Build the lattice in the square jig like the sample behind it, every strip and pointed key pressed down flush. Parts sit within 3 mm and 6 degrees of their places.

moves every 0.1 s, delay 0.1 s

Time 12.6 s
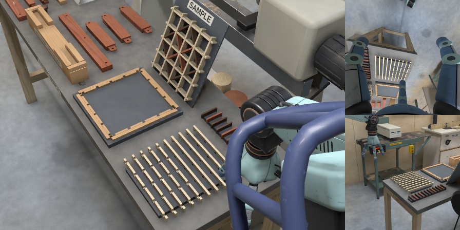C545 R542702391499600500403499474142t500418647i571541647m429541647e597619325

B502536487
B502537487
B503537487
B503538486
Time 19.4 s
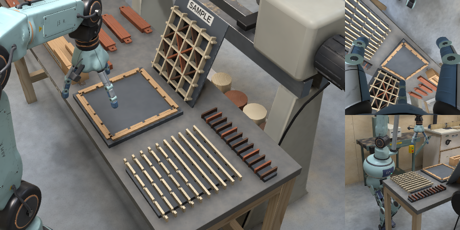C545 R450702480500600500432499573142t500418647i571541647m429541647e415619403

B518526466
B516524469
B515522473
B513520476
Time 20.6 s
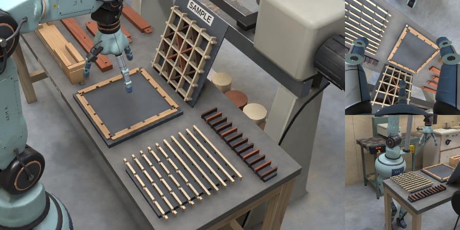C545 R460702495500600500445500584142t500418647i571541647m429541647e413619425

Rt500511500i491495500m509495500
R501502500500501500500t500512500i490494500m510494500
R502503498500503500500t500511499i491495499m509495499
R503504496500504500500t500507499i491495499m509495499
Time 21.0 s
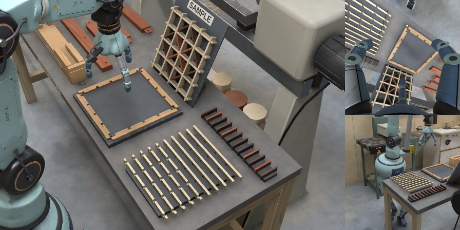C545 R460702495500600501446499584126t500429647i562536647m438536647e413619425

R504505494500505500500t500506500i490495500m510495500
R505506493500507500500t500505500i489494500m511494500
R506507492500509500500t500506500i489494500m511494500
R507509490500511500500t500507500i490494500m510494500
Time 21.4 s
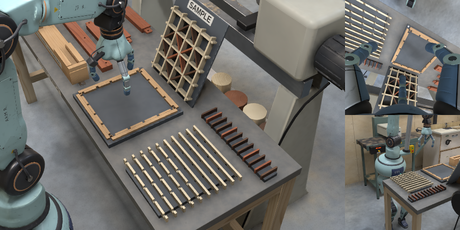C545 R462705492500600501454499589103t500437647i550529647m450529647e413619425

R508510488500512500500t500508500i490494500m510494500
R509510487500513499500t500508500i490494500m510494500
R508511486500513499500t500509500i490494500m510494500
R508512487500513500500t500509500i490494500m510494500
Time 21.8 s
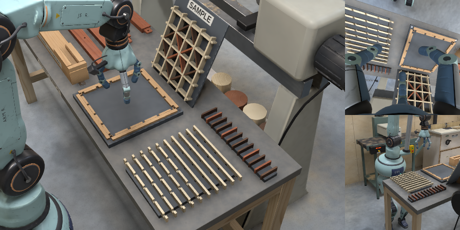C545 R466709487500600501472499596078t500446646i538522647m462522647e412619424

R508513486499513500500t500511500i490494500m510494500
R508514486499514500500t500512500i490494500m510494500
R507514486500514500500t500512500i490494500m510494500
R507514487500513500500t500512500i489494500m511494500
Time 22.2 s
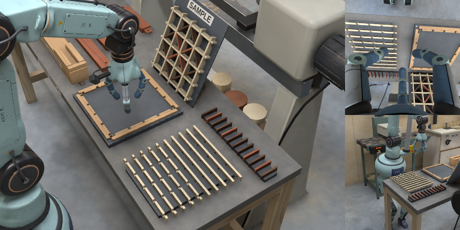C545 R470716480500600501495499600047t500462647i525514647m475514647e412619425

R506514486500513500500t500512500i494496500m506496500
R506515486500513499500t500512500i495497500m505497500
R505516486500513499500t500512500i497498500m503498500
R505516486500514500500t500505498i490494496m510494496
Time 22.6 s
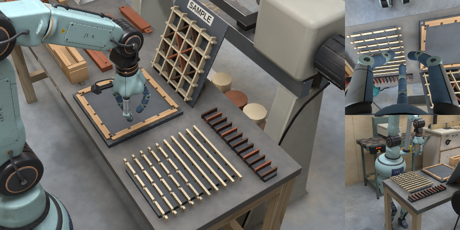C545 R472722475500600501513499599028t500475647i518510647m482510647e412619426

R505515486500514500500t500504500i498499500m502499500
R505515486499513500500t500507498i491495496m509495496
R505515486499513500500t500515493i484491490m516491490
R504515486500513500500t500500501i503502501m497502501
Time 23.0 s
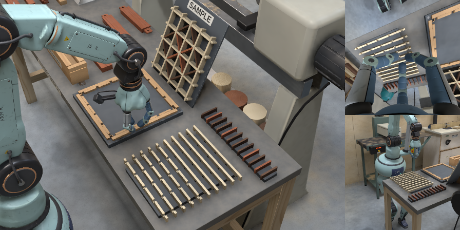C545 R474728468500600500533500594010t500484645i510506644m490506644e414619427

R504515486500513499500
R503515485500514500500i509506505m491506505
R503515486500514500500
R503514486500513500500
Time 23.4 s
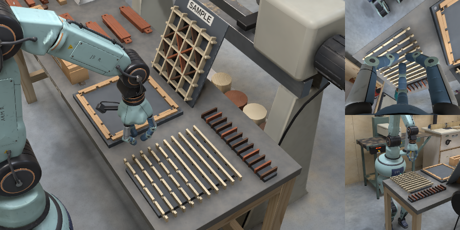C545 R476735462500600501552500585018t500482647i515508646m485508646e416619428

R502513486500513500500
R501513486499513500500
R502513487499512500500
R502512488500512499500
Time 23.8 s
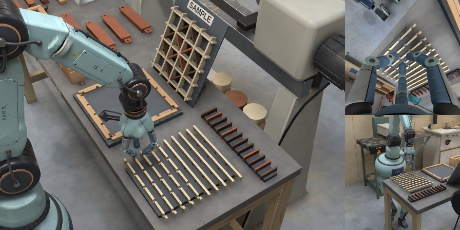C545 R477741456500600500568500573020t500482647i515509647m485509647e418620430

R501512489500511499500
R500513490500509500500
R500515492500508500500
R500516493500507500500
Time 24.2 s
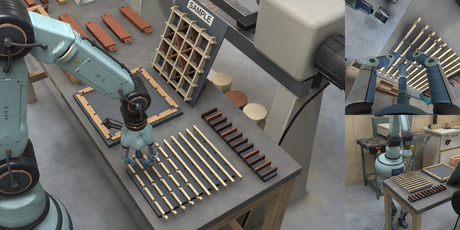C545 R477747451500600500579500562020t500482647i515509647m485509647e421620431

R501517495500505500500
R500518496500504500500
R500517497
R500515498500502500500
